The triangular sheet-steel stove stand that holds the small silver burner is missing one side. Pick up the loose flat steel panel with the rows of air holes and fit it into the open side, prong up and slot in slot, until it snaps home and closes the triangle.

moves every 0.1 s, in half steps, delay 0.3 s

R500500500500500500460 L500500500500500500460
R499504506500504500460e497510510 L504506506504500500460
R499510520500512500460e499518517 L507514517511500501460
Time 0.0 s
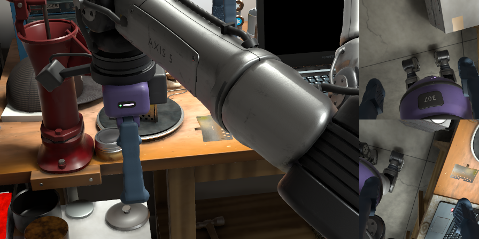C531 R515600481500600500489500599100e581564522 L480605393500600500489500599100e526564330

R498522537500526500460 L513526533521500503460
R496534554500538500468 L521538550533500505480
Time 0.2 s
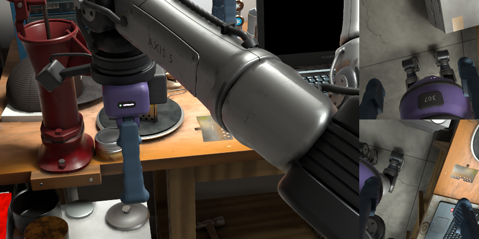C531 R515600481500600500491500600086e580565522 L480606394500600501489499599086e526564329

R495542566500546500500 L526550561542500505500
R495552575500554500500e527528517 L529556569547500505500e486528451
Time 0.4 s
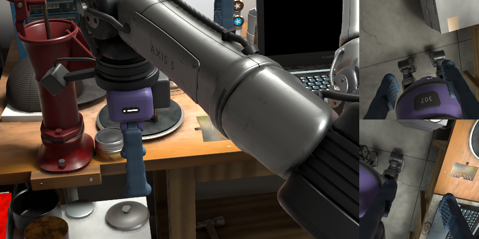C531 R514601484500600500496500600060e580566524 L481608396499600506489494599060e526564328

R495560575502556501500e531522510 L531558575549500504500e484532455
R497564572502556501500e528518507 L533558574551500504500e481540460
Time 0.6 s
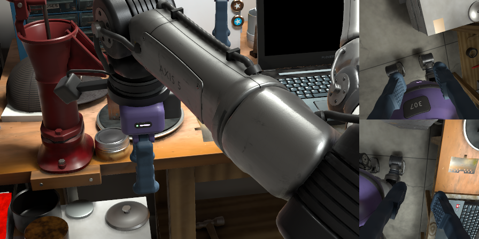C531 R514605491500600500513500599028e582569526 L483612402497598520490480597040e525566324

R497568567503558499500e523520509 L532558573551500505500e477544469
R497572563503558499500e515520510 L532558573551500504500e477542482
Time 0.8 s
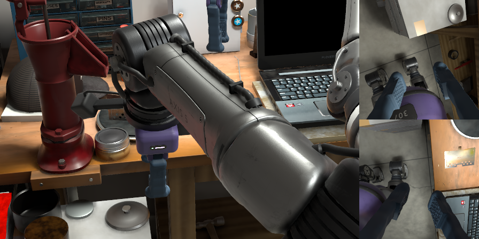C531 R513612499500600499534501594028e585573528 L487619410496593537490463592040e523569318

R497576558500558500500e513512504 L531556575550500506500
R496580554500556500500e510502498 L532556573552500507500
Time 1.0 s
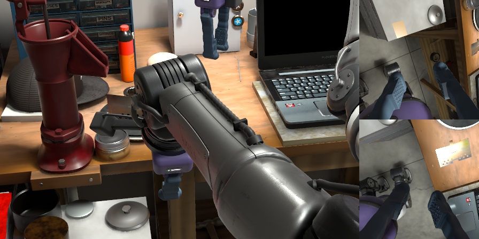C531 R513619507500600499553501585028e588575529 L491625419494584554491446583040e521573314

R498576546502552501500 L532552568548500505500
R498570537502546501500 L531546559543502503500
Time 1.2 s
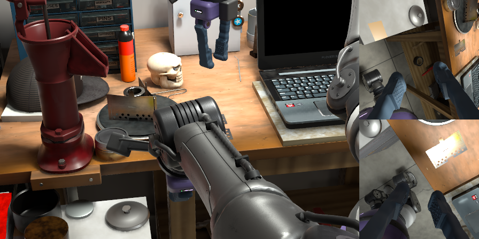C531 R512630515500600499575500566028e591578531 L495633429492569572493427568040e517579313

R498564532502544501500 L530542554539502503500e505470596
R498564528502542501500 L528546558542500505500e486512600
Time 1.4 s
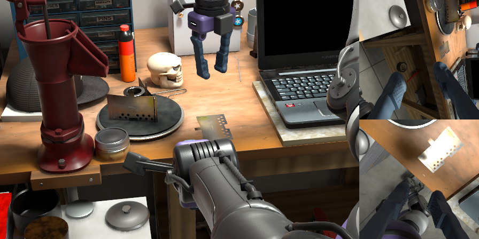C531 R512637519500600499584500554028e591578531 L497638435491557582494418557040e516580314

R498562523500540500500 L524552565548498507500e460566592
R499548517500530500500 L527554568550498506500e440626565
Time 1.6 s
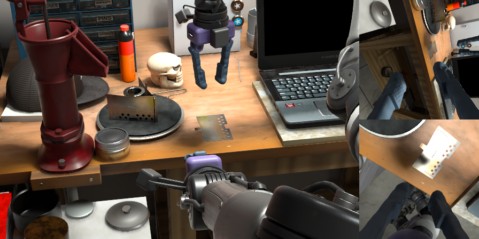C531 R512646524500600500594500534028e591578531 L502644443491541591495409540040e517575328

R499528511502518501500 L529550565548500505500e444652547
R501512503 L520530541531500504500
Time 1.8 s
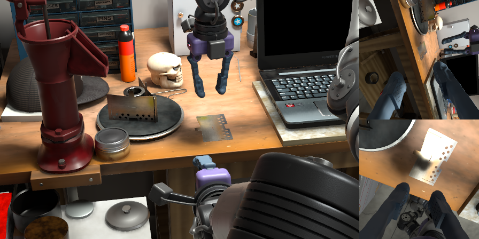C531 R512652526500600500597500523028e590578531 L504648448490528595497404528040e516577333

R500502500500502500500 L509510513
L502500501
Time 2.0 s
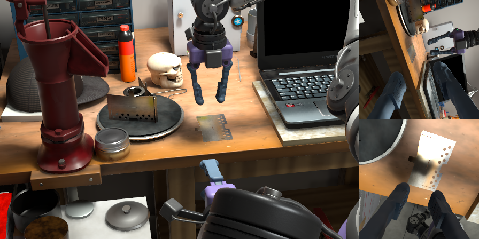C531 R512656528500600500599500512028e588578531 L507655456490510599499400509040e509590341

hold
hold
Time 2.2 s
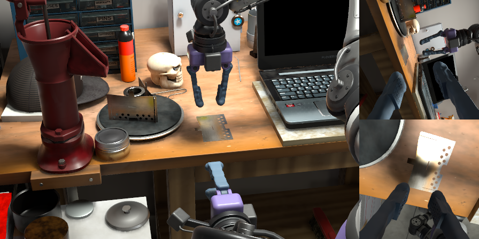C531 R512657528500600500599500511028e588578531 L509657459490500599500400500040e506603345

hold
R503514508
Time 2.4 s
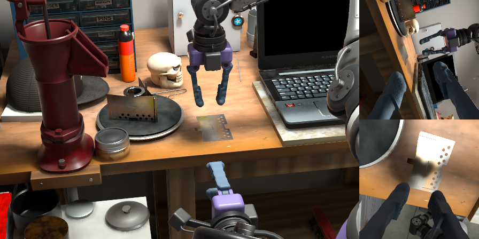C531 R512657528500600500599500510028e588578531 L509657459490500599500400500040e505603345

R506532516
R508550526
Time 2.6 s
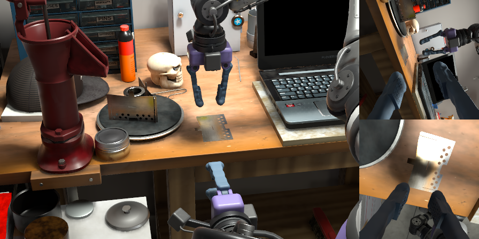C531 R512657528500600500599500510028e588578531 L509657459490500599500400500040e505603345

R509560533
R507558528
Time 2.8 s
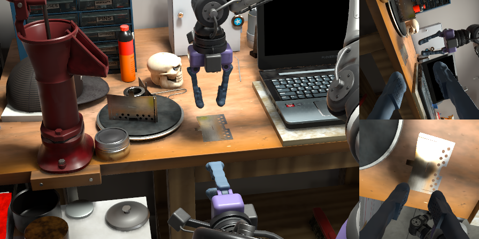C531 R512659529500600500599500510028e588578531 L509657459490500599500400500040e505603345

R505550518
R504536506
